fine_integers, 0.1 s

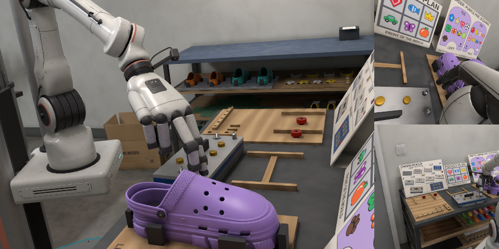R 426 -390 881, 4 -1 -100, 51 -86 2, 136, tips 22 -14 176, 31 147 177, 8 147 178, -14 57 94, -30 56 84. Base. Camera 481 -1199 1224, -3 95 -31, 99 0 -11
42571,-39004,88131,30141,8222,514,13630,2218,-1399,17579,3141,14749,17725,787,14670,17830,-1370,5680,9368,-3038,5561,8417,0,0,0

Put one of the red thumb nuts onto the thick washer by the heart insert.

42559,-38994,88137,30142,8219,513,13630,2208,-1489,17559,3346,14891,17684,909,14831,17797,-1380,5705,9326,-3096,5644,8339,2,-22,0
